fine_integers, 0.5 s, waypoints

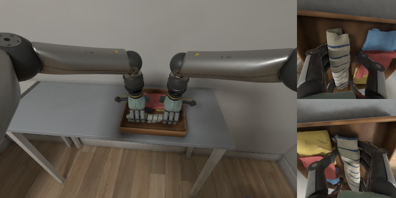R 625 -50 32, 15 5 -99, -99 -1 -15, 44, tips 0 -31 145, 23 29 146, 0 30 147, -23 30 147. L 624 93 31, 16 -5 -99, 99 0 16, 44, tips 0 32 145, 23 -30 147, 0 -30 147, -23 -30 147. Base. Camera 140 8 553, 75 7 -66, 9 -100 0
62458,-4992,3198,-21307,21095,-1082,4372,0,-3148,14505,2303,2922,14624,0,2994,14668,-2303,3009,14665,62411,9292,3134,21175,21152,1164,4401,0,3156,14525,2303,-3014,14711,0,-3015,14687,-2303,-3012,14665,0,0,0

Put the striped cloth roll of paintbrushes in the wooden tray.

62854,-4926,4019,-20933,20684,-1737,4450,0,-3117,14489,2303,2940,14615,0,3056,14661,-2303,2946,14656,62816,9311,4016,20840,20779,1846,4414,0,3193,14529,2303,-3038,14610,0,-3028,14683,-2303,-3042,14656,-8,-5,-2
